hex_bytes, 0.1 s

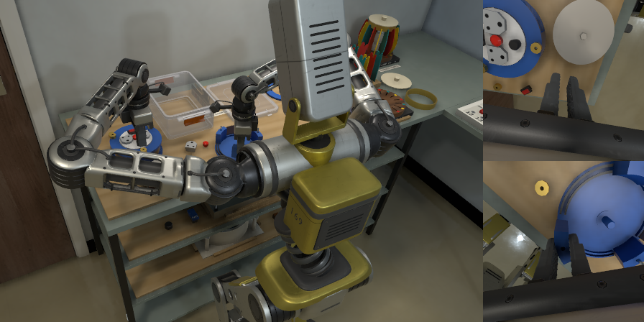R 54 808 968, 0 100 -1, -1 1 100, 17. L -225 722 876, 0 100 0, 46 0 -89, 12. Base. Camera 1705, 5 66 75, 100 -7 0

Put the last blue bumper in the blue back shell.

7FE7FC822800800800FFF800800800800800800E47800800800
